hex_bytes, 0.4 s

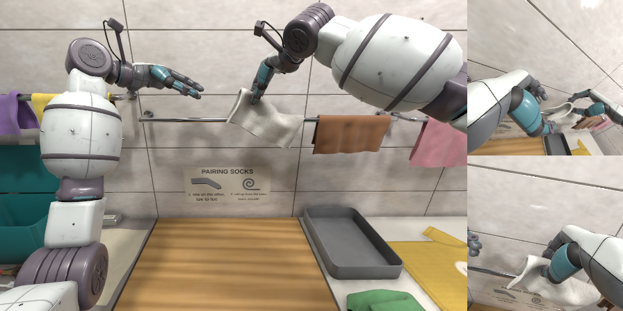R 66 77 682, -39 87 29, 12 -26 96, 3, tips 21 46 152, 30 68 154, 6 69 153. L -113 54 629, 91 41 0, 0 0 -100, 56, tips 21 -19 153, 30 -96 155, 6 -96 154. Base. Head 0 22. Camera 1449, 0 37 93, 100 0 0

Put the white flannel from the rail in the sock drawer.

800800800800800800FFF8008008008008008008008008008267AD9148AE7C77957087FD83B8008017B48008007C1801800800800800800
